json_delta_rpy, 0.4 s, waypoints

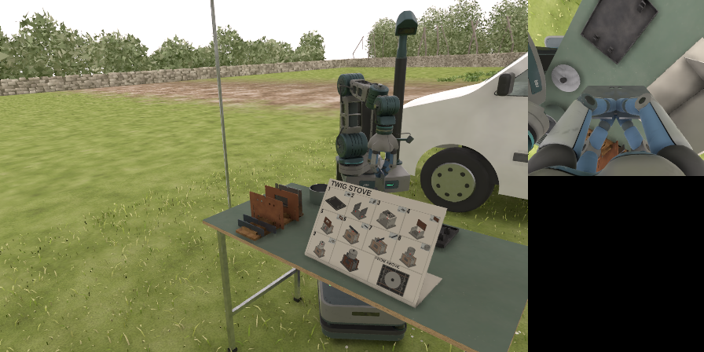R 435 -13 1040, -2 -2 -100, 71 -71 0, 3, tips 0 -11 156, 11 0 156, 0 11 156, -11 0 156. Base. Camera 1747 -310 1479, -94 -12 -32, -11 99 -5

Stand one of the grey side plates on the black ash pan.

{"arm": {"position": {"x": 33.6, "y": 158.5, "z": -37.0}, "rotation": {"roll": 0.1, "pitch": -0.3, "yaw": -25.9}, "grip": 0.00, "thumb": {"thumb_x": 0.0, "thumb_y": 21.2, "thumb_z": -13.5}, "index": {"index_x": -31.2, "index_y": 0.0, "index_z": -23.5}, "middle": {"middle_x": 0.0, "middle_y": -32.3, "middle_z": -24.5}, "ring": {"ring_x": 31.8, "ring_y": 0.0, "ring_z": -23.9}}}
